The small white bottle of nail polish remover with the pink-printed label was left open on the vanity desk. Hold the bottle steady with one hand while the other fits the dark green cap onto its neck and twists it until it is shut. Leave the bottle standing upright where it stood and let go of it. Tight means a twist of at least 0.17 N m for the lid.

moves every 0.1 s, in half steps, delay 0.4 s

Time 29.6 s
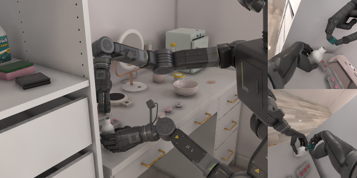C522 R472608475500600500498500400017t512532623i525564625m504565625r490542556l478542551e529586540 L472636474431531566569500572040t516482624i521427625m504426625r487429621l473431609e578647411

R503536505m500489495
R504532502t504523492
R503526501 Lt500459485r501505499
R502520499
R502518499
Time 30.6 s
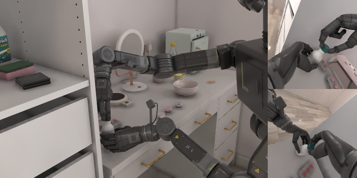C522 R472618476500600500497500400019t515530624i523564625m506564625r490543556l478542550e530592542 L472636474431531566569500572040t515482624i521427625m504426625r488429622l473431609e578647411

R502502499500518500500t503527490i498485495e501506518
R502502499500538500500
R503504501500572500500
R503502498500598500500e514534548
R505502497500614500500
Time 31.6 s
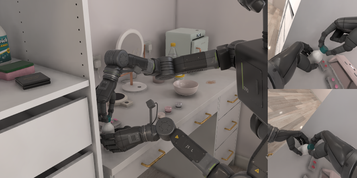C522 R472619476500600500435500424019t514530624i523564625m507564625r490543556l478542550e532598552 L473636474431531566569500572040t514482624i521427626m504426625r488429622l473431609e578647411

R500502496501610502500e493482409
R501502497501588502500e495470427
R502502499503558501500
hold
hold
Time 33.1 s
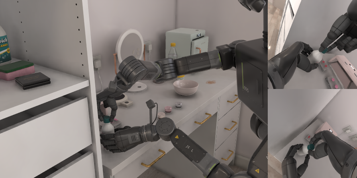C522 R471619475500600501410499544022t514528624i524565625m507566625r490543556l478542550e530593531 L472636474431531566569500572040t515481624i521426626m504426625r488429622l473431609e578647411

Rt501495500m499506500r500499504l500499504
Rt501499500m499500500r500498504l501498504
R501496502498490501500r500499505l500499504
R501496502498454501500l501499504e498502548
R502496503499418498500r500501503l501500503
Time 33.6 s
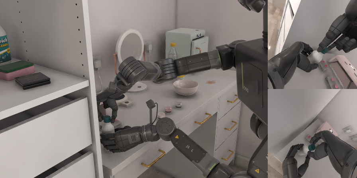C522 R471620475500600501410500544036t514521624i524572625m507574625r490541559l478540553e530593531 L473636475431531566569500572040t514482624i521427626m504426625r488429622l473431609e578647411

R502498503500396500500r500500502
R502496503500392500500l500500501 Lt502459484
R504496502500390500500r500500501
R504494502499390498500
R502496503497390499500
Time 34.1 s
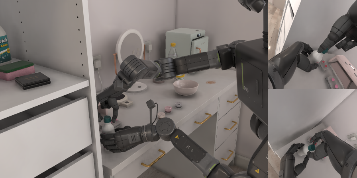C522 R471619475500600500401500512036t515521624i524572625m506573625r490540565l479539559e530594542 L473636474431531566569500572040t514482624i521427626m504426626r488429622l473431609e578647411

R501496502497390499500
R501496502498390501500
R500496500498396501500
R502498499498414501500
R502498499498438501500
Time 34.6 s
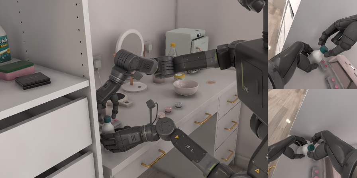C522 R472619475500600501427501431036t515521624i524572625m506573625r490540566l478539559e532596552 L472636474431531566569500572040t514482624i521427626m504426626r488429622l473431609e578647411

R502496499498468501500
R503498501500488500500
hold
Rt500504500i500496500m500497500
Rt500505500i500495500m500495500
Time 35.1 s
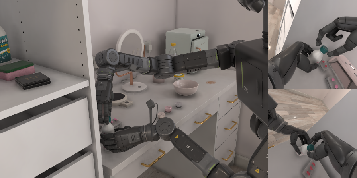C522 R471619475500600500490500401036t515521624i524572625m506573625r490540566l478539559e530593544 L472636474431531566569500572040t514482624i521427626m504426626r488429622l473431609e578647411

Rt500505500
Rt500505500i500495500m500495500 Lt503459485
Rt500504500i500495500m500495500
Rt500499500i500495500
Ri500499500m500495500
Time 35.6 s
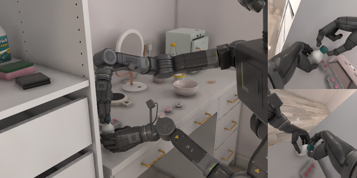C522 R471619475500600500491500400029t515525624i524568625m506569625r490540566l478539559e530592544 L472636474431531566569500572040t514482624i521427626m504426626r488429622l473431609e578647411

Ri500501500m500495500
Ri500501500m500498500
Rt501510498i499495499m500498499r500500499
Rt501516496i499492498m500496497r500500497l501500497
Rm500495497
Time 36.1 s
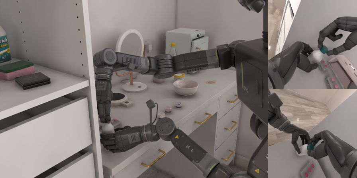C522 R471619475500600500491500400024t515525625i524564626m506563625r490540566l478539559e530592544 L472636474431531566569500572040t515482624i521427626m504426626r488429622l473431609e578647411

R503498501500506500500t501515496i499493498m500493497r500500497
R502498499500528500500t501517495i499491497m500492497r500500497l501501497e504504523
R502498499500554500500t502519494i499490497m500491496
R503500501500582500500r500500497
R503500501500600500500i498491497m499491496r500500497l500500498
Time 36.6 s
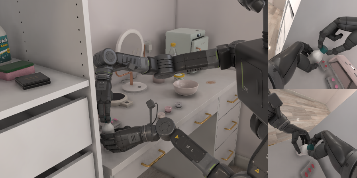C522 R471619475500600500491500400020t515528624i524563625m506563625r490540563l479539557e530593544 L472636474431531566569500572040t515482624i521427626m504426626r488429622l473431609e578647411

R502498499500608500500t503521494i498490497m499490496l500500498
R502500496500612500500t504524492i497488496m499488495r500501497l500500498
R502500496500612500500t504527491i498487496m499487495l500501498
R502498496500612500500t505527490
R501498497500612500500r500501499
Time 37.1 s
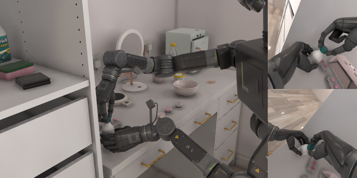C522 R471619476500600501439501421019t514528624i524562625m506562625r490540559l479540554e532595553 L472636475431531566569500572040t515482624i521427626m504426626r488429622l473431609e578647411

R501500497501608502500i497487495m500488494l500501499e490484423
R502498499501592502500
R502498499502570499500r499501499
R502498499502540499500
hold
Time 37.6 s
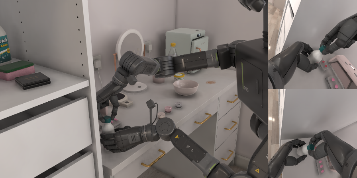C522 R471619475500600499400500498019t514528624i525562625m505562625r490541557l479541551e530593542 L472636474431531566569500572040t515481624i521426626m504426626r488429622l473431609e578647411

hold
Rt505526491m500488495r500501500
Rt504518495i499491497m500492497
Rt502508498i499496499m500496499
Rt499500500i499500500m499500500r500499500
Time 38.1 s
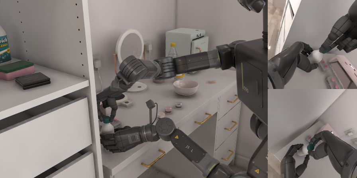C522 R471619475499600500408499538019t514528624i523562625m506562625r490542556l478542551e529592534 L472636474431531566569500572040t515481624i521426626m504426626r488429622l473431609e578647411

Rt500499500i500501500m500501500
Rt500499500i500502500m500502500
Rt501499500i500502500m500502500
Rt501497500i500504500m500504500
Rt501494500i500508500m500508500r500500503l501498502
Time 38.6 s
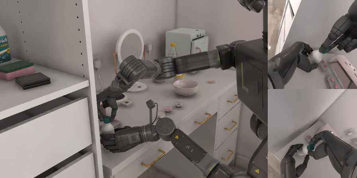C522 R471619475500600501408499538022t513526624i523563625m506563625r490542556l478542551e529592534 L472636474431531566569500572040t515481624i521426626m504426626r488429622l473431609e578647411

Rt501496500m500508500r500499504l500498505
Rm500505500r500499508l500499504
Rm500501500l500499506
R503498501499470498500
R503498501499430498500r500500502l501499504
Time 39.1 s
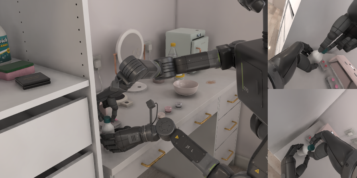C522 R471619475500600500408500538033t514522624i523569625m506570625r490542557l479540552e529592534 L472636474431531566569500572040t515482624i521427626m504426626r488429622l473431609e578647411

R502498503500398500500r500500502
R502496503498386501500e508510586
R502496503498384501500
R503496501498384501500
R503496501498384501500
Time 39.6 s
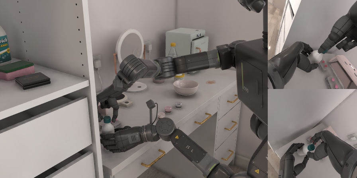C522 R471620475501600501401501512037t515521624i523572625m506572625r490541565l479539559e530594542 L472636474431531566569500572040t515482624i521427626m504426626r488429622l473431609e578647411

R502494499497386499500
R500494500497402499500
R501494497497422499500
R502496499498452501500
hold
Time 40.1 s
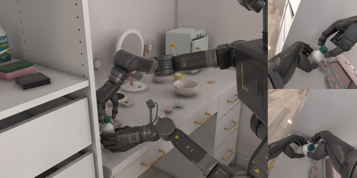C522 R472620475500600501431501427037t515521624i523572625m506572625r490541566l479539560e531595553 L472636474431531566569500572040t515482624i521427626m504426626r488429622l473431609e578647411

hold
Rt500501500i500499500m500499500
Rt500505500i500495500m500495500
hold
Rt500505500i500495500m500495500
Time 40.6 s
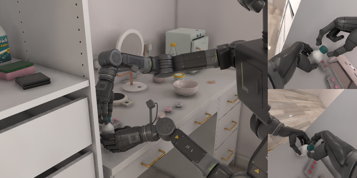C522 R471619475500600500472500404037t515521624i523572625m506572625r490541566l479539560e530593548 L472636474431531566569500572040t515482624i521427626m504426626r488429622l473431609e578647411

Rt500504500i500495500m500495500
Rt500499500i500495500m500495500
Rt500499500i500495500m500495500
Ri500494500m500495500
Rt500503500i500499500m501500500
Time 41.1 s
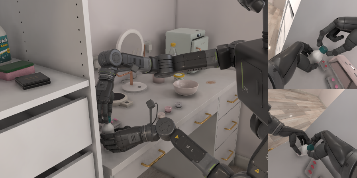C522 R471619475500600500471500404026t515525624i523567625m506567625r490541566l479539560e530594548 L472636474431531566569500572040t515481624i521426626m504426626r488429622l473431609e578647411

Rt501515497i499495498m500496498r500500498l500501499
Rt503525492i498491496m500492495r500500497l500500497
Rt503529490i498487495m499487494l501500497
Ri498486495r500500497l501500497
R502498499500516500500t503527490i498485495m499486494r500500497l501501497
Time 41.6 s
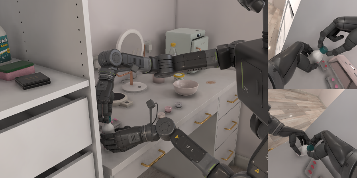C522 R471619475500600500471500404022t515526625i524562626m506563625r490541566l479539559e530593548 L472636475431531566569500572040t515482624i521427626m504426626r488429622l473431609e578647411

R502498499500540500500
R503500501500562500500r500500497l500500498
R503500501501576502500l500500498
R502500499501586502500e504498514
R502500499500588500500r500501497l500501498
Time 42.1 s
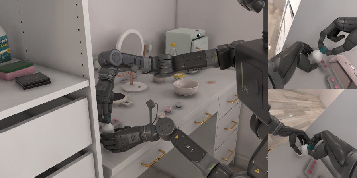C522 R471619475500600500466500406019t514528624i524562625m506562625r490541561l479540555e531594550 L472636474431531566569500572040t515482624i521427626m504426626r488429622l473431609e578647411

R501500497500588500500
R501500497500588500500
R501498497500584500500t508528490r499501499l500501499
R502498499500578500500e492488454 Lt504459485i499525492
R503498501500566500500t513528490r500501499
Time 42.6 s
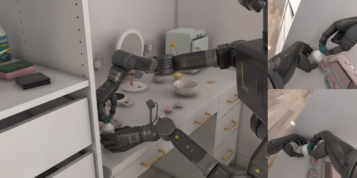C522 R471619475500600500416500445018t512528624i524561625m505562625r490541558l479540552e531594552 L472636475431531566569500572040t515482624i521427626m504426626r488429622l473431609e578647411

R503498501500558500500
R502498499502546499500t516528490m499484493r500501499
R502498499502536499500
R503498501502524499500t518528490
R503498501500512500500
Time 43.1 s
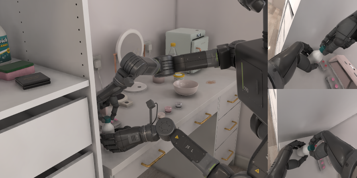C522 R471620475500600500400500503018t507528623i524559625m506563625r490542556l478541551e530592543 L473636475432531566570500572040t515482624i521427626m504426626r488429622l473431609e578647411

hold
Rt519529489
hold
R503498501500498500500t514519495i498492497m500489496
R503496501500484500500t503505499i499498499m500497499
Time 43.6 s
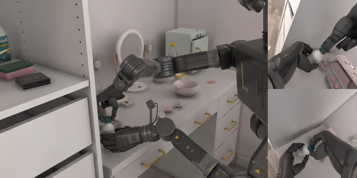C522 R471620475500600500403500524017t507528623i524559625m505563625r490543556l478541551e529592538 L473636474432531567570500571040t515482624i521427626m504426626r488428622l473431609e578647410

R503496501500468500500t499499500i500501500m500501500
R503496501500456500500t500499500i500501500m500501500
R503496501500450500500t501498500i500502500m500502500
R503496501500444500500t501498500i500502500m500502500e504500542
R501498502500438500500t502494500i500509500m500507500r500499502l500499501
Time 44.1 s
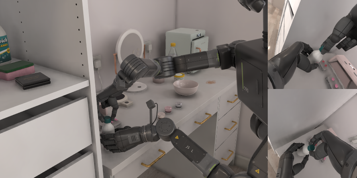C522 R471619475500600500402500517019t507527624i525560625m506563625r490543556l478541551e530592541 L473636474432531567570500571040t515482624i521427626m504426626r488429622l473431609e578647410

R501496502500436500500t505495501i500512500m500508500r500497503l500498505
R501498502500444500500t506497501i499509500m500505500r500498506
R503496501498464501500i499503500r500499504
Rt503501500m501500500
Rr500501504l501500502
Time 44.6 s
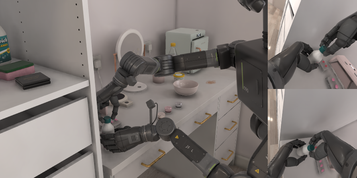C522 R471619475500600501404500473030t508522624i525566625m506569625r490542557l478541551e531593550 L472636474431531566569500572040t515482624i521427626m504426626r488429622l473431609e578647411

hold
hold
Rr500500502l500500502
Rr500499501
Rr500499501
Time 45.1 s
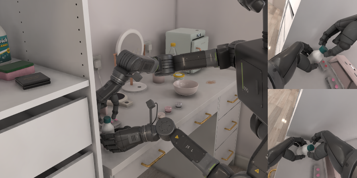C522 R471619475499600500411499453036t514521624i524572625m506572625r490541563l478539557e531594552 L472636474431531566569500572040t515482624i521427626m504426626r488429622l473431609e578647411

R504498502t501501500m500498500
Rt501505500i500496500m500495500
Rm500495500
Rt500505500i500496500m500494500
Rt500504500i500496500m500494500
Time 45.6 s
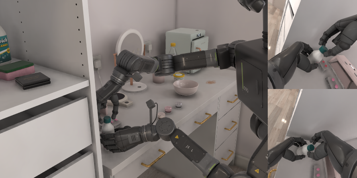C522 R471619475499600500411499454036t515521624i524572625m507572625r490540566l478539559e531594552 L472636474431531566569500572040t515482624i521427626m504426626r488429622l473431609e578647411

Rt500504500i500496500m500494500
Rt500499500i500496500m500499500
Ri500496500
Ri500495500
Rt500504499i500499500m500497499
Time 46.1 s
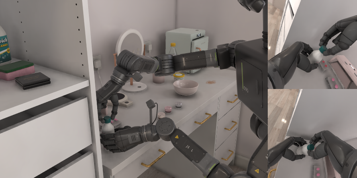C522 R472619475499600500411499454023t515527625i524566625m507565626r490540566l478539559e531594553 L472636474431531566569500572040t515482624i521427626m504426626r488429622l473431609e578647411

Rt501515496i499495498m499492497r500500498l501500499
Rt502523493i498491496m499488495r500500497l501500497
Rt501520494m499489496
R503498501500516500500r500500497
R503498501500538500500m500490496r500500497l501501498
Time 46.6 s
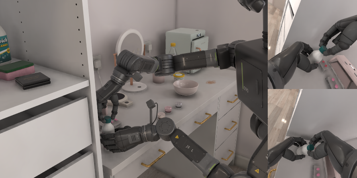C522 R472619475499600500411499454021t515527624i524563625m506564626r490540566l478539559e531594552 L472636474431531566569500572040t515482624i521427625m504426626r488429622l473431609e578647411

R502498499500546500500l501501498
R502500499500536500500t504520494r500500497l500500498
R502500499502536499500t506523493i498491497m499487494l500500498
R501500502502548499500t508525492i498490497m499485494r500501497l500500498e494488466
R502498499500558500500t509527491i498489497m499484493l500501498
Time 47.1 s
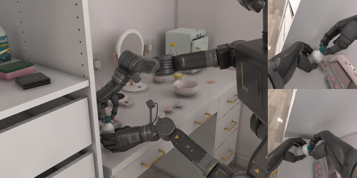C522 R472619475500600500404499471019t512529624i524562624m506564626r490540561l479540555e531594550 L472636475431531566569500572040t515482624i521427626m504426626r488429622l473431609e578647411

R502498499500558500500r500501498
R503500501500546500500t513527490i498491497l500501499
R501498502502536499500t514527490m498483492r499501499l500501499
R502498503502524499500t516527490m498482492
hold
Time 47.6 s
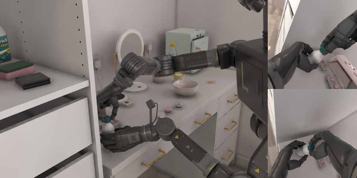C522 R472619475500600500401500512018t507529623i524559624m507565626r490541557l479541552e530592543 L473636475432531566570500572040t515482624i521427626m504426626r488429622l473431609e578647411

Rt519527490r500501499
R501498502500502500500
hold
R503498501500498500500t514518495i498495498m500488495
R503498501500484500500t503504499i500499499m500497499
